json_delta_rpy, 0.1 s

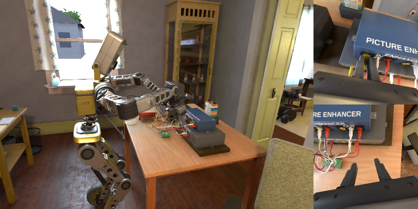R 442 -367 980, 37 8 -93, 21 -98 -1, 45. L 547 -164 934, 70 -4 -71, -5 -100 0, 10. Base. Camera -33 -1261 1409, 33 89 -31, 94 -34 2

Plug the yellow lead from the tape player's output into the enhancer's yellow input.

{"left": {"grip": 0.18}}
